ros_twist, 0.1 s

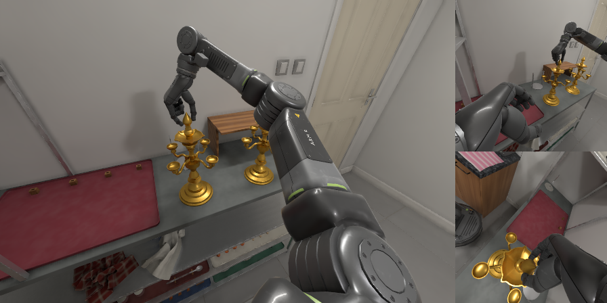R 525 -360 355, -10 -24 -97, 36 90 -26, 16, tips 15 25 125, 14 68 126, 7 43 74, -10 40 66, -21 39 59. L 439 124 365, -30 -63 -71, -78 59 -20, 40, tips 15 -20 124, 21 -74 125, 4 -74 125, -12 -75 122, -27 -77 109. Base. Head -47 33. Camera 64 -65 586, 56 -61 -56, -73 -68 2

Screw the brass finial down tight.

right_twist: {linear: {x: 0.005, y: 0.000, z: -0.002}, angular: {x: 0.01, y: 0.00, z: -1.45}}
right_gripper: {position: 0.000}
right_thumb: {thumb_x: 0.002, thumb_y: 0.028, thumb_z: -0.013}
right_index: {index_x: 0.006, index_y: -0.056, index_z: -0.012}
right_middle: {middle_x: 0.000, middle_y: 0.000, middle_z: 0.000}
right_ring: {ring_x: 0.001, ring_y: -0.001, ring_z: -0.022}
right_little: {little_x: -0.005, little_y: 0.002, little_z: -0.010}
left_twist: {linear: {x: 0.000, y: 0.000, z: 0.000}, angular: {x: 0.00, y: 0.00, z: 0.00}}
left_gripper: {position: 0.040}
left_thumb: {thumb_x: 0.000, thumb_y: 0.000, thumb_z: 0.000}
left_index: {index_x: 0.000, index_y: 0.000, index_z: 0.000}
left_middle: {middle_x: 0.000, middle_y: 0.000, middle_z: 0.000}
left_ring: {ring_x: 0.000, ring_y: 0.000, ring_z: 0.000}
left_little: {little_x: 0.000, little_y: 0.000, little_z: 0.000}
cmd_vel: {linear: {x: 0.000, y: 0.000}, angular: {z: 0.00}}
head: {pan: 0.00, tilt: 0.00}
